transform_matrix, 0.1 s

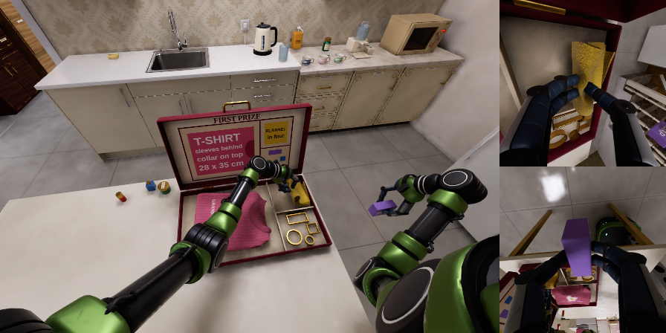R 428 -551 167, -2 26 -97, -100 -7 0, 28, tips 0 -27 146, 12 18 146, -12 18 146. L 610 -246 80, 2 -46 -89, 4 -89 46, 5, tips 0 10 146, 12 -13 147, -12 -11 147. Base. Head -6 49. Camera 112 -11 819, 65 -6 -75, -10 -100 0
right matrix: 0.070 -0.997 -0.020 0.428 -0.964 -0.073 0.256 -0.551 -0.257 0.002 -0.966 0.167; gripper: 0.028; thumb: 0.000 -0.027 0.146; index: 0.012 0.018 0.146; middle: -0.012 0.018 0.146
left matrix: 0.999 0.043 0.023 0.610 0.049 -0.886 -0.461 -0.246 0.001 0.462 -0.887 0.080; gripper: 0.005; thumb: 0.000 0.010 0.146; index: 0.012 -0.013 0.147; middle: -0.012 -0.011 0.147
base: 0.000 0.000 0.000
head: -0.099 0.851

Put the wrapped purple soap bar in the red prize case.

right matrix: 0.069 -0.997 -0.019 0.428 -0.964 -0.071 0.256 -0.551 -0.257 0.001 -0.967 0.167; gripper: 0.013; thumb: 0.000 -0.019 0.144; index: 0.012 0.011 0.143; middle: -0.012 0.014 0.145
left matrix: 0.999 0.045 0.018 0.609 0.049 -0.906 -0.421 -0.231 -0.002 0.421 -0.907 0.069; gripper: 0.000; thumb: 0.000 -0.001 0.141; index: 0.012 -0.004 0.144; middle: -0.012 -0.005 0.144
